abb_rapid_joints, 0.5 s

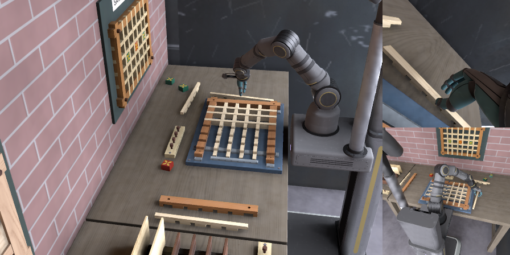R joints -6 36 -40 106 -23 33 89, 414 -290 28, -1 0 -100, -10 -99 0, 20, tips 13 23 104, 18 56 105, 3 56 105. Torso joints 522. Base. Camera 275 1659 1072, 17 -83 -54, -98 -18 -2
MoveAbsJ [-5.8,36.0,-39.7,106.5,-23.2,33.3,88.5], vmax, fine, tool0;
g_MoveTo 20.4;
Set_thumb [12.8,22.7,104.4];
Set_index [18.0,55.6,105.1];
Set_middle [3.1,55.8,105.0];
Set_torso [521.5];
Set_base [0.0,0.0,0.0];

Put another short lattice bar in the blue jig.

MoveAbsJ [-5.9,39.8,-39.5,107.0,-22.6,29.7,91.3], vmax, fine, tool0;
g_MoveTo 10.4;
Set_thumb [12.7,27.7,104.4];
Set_index [18.0,50.2,105.2];
Set_middle [3.0,50.8,105.0];
Set_base [0.1,0.0,0.0];
